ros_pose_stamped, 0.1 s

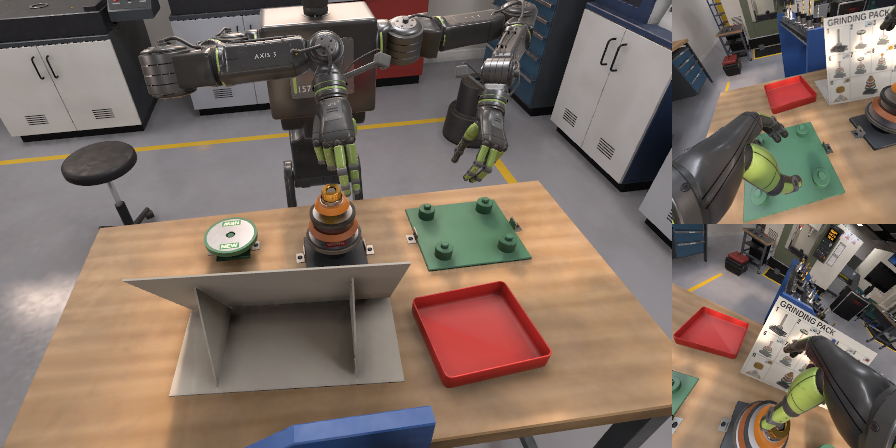R 492 20 260, 12 14 -98, 98 -15 10, 96, tips 15 -12 123, 23 106 124, 6 106 125, -10 40 66, -21 39 60. L 372 295 161, 4 -47 -88, -100 -10 0, 62, tips 15 -8 125, 24 -85 125, 6 -85 125, -10 -40 66, -21 -39 60. Base. Camera 1166 -71 723, -75 6 -66, 12 99 -4
right_pose: {position: {x: 0.4920, y: 0.0200, z: 0.2599}, orientation: {x: -0.753, y: -0.652, z: -0.092, w: 0.016}}
right_gripper: {position: 0.0960}
right_thumb: {thumb_x: 0.0151, thumb_y: -0.0123, thumb_z: 0.1230}
right_index: {index_x: 0.0232, index_y: 0.1056, index_z: 0.1243}
right_middle: {middle_x: 0.0059, middle_y: 0.1063, middle_z: 0.1253}
right_ring: {ring_x: -0.0096, ring_y: 0.0403, ring_z: 0.0662}
right_little: {little_x: -0.0215, little_y: 0.0389, little_z: 0.0600}
left_pose: {position: {x: 0.3717, y: 0.2947, z: 0.1609}, orientation: {x: 0.719, y: -0.652, z: 0.178, w: 0.165}}
left_gripper: {position: 0.0617}
left_thumb: {thumb_x: 0.0150, thumb_y: -0.0084, thumb_z: 0.1245}
left_index: {index_x: 0.0236, index_y: -0.0850, index_z: 0.1253}
left_middle: {middle_x: 0.0058, middle_y: -0.0852, middle_z: 0.1254}
left_ring: {ring_x: -0.0097, ring_y: -0.0402, ring_z: 0.0662}
left_little: {little_x: -0.0208, little_y: -0.0388, little_z: 0.0596}
base: {forward: 0.0000, left: 0.0000, turn_left: 0.000}

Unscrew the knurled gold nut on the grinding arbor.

right_pose: {position: {x: 0.4751, y: 0.0042, z: 0.2546}, orientation: {x: -0.797, y: -0.602, z: -0.046, w: 0.016}}
right_thumb: {thumb_x: 0.0149, thumb_y: -0.0120, thumb_z: 0.1231}
right_index: {index_x: 0.0231, index_y: 0.1057, index_z: 0.1242}
right_ring: {ring_x: -0.0099, ring_y: 0.0404, ring_z: 0.0656}
right_little: {little_x: -0.0213, little_y: 0.0388, little_z: 0.0600}
left_pose: {position: {x: 0.3718, y: 0.2947, z: 0.1604}, orientation: {x: 0.719, y: -0.652, z: 0.178, w: 0.165}}
left_thumb: {thumb_x: 0.0151, thumb_y: -0.0079, thumb_z: 0.1245}
left_index: {index_x: 0.0237, index_y: -0.0844, index_z: 0.1252}
left_middle: {middle_x: 0.0058, middle_y: -0.0850, middle_z: 0.1254}
left_ring: {ring_x: -0.0098, ring_y: -0.0403, ring_z: 0.0669}
left_little: {little_x: -0.0205, little_y: -0.0388, little_z: 0.0596}
